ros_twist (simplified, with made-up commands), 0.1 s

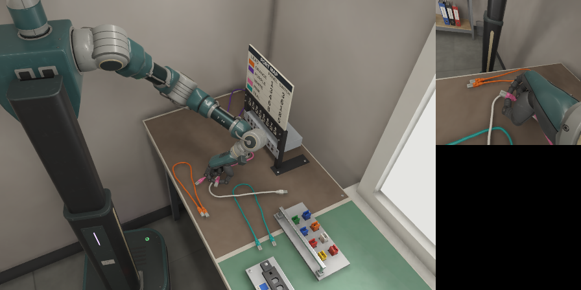R -59 -441 869, -28 15 -95, 42 91 2, 1, tips 18 35 106, 19 56 108, 7 45 62, -10 42 56, -22 42 51. Base. Camera -835 -306 1908, 67 -12 -73, -18 -98 0

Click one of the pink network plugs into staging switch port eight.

twist: {linear: {x: 0.001, y: -0.058, z: 0.024}, angular: {x: -0.05, y: -0.03, z: 0.74}}
gripper: {position: 0.000}
thumb: {thumb_x: 0.000, thumb_y: 0.000, thumb_z: 0.000}
index: {index_x: 0.000, index_y: 0.000, index_z: 0.000}
middle: {middle_x: 0.000, middle_y: 0.000, middle_z: 0.000}
ring: {ring_x: 0.000, ring_y: 0.000, ring_z: 0.000}
little: {little_x: 0.000, little_y: 0.000, little_z: 0.000}
cmd_vel: {linear: {x: 0.000, y: 0.000}, angular: {z: 0.00}}
